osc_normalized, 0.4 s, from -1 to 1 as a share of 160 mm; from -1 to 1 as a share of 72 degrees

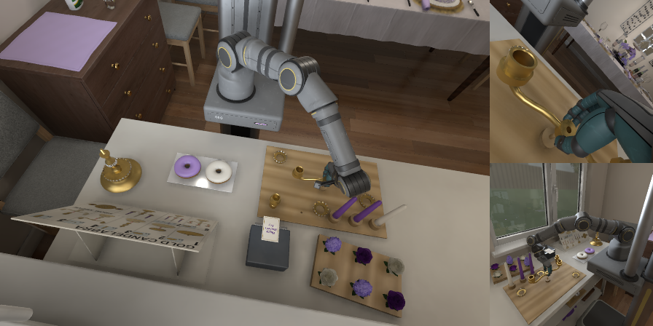R 341 366 852, 0 0 -100, -100 5 0, 22, tips 13 21 104, 18 55 106, 3 56 105. Base. Camera 775 109 1597, -52 -3 -86, -15 99 5

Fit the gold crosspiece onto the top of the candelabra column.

[0.108, -0.315, 0.361, 0.003, 0.001, -0.200, 0.83, 0.000, 0.000, 0.000, 0.000, 0.000, 0.000, 0.000, 0.000, 0.000, 0.000, 0.000, 0.000]
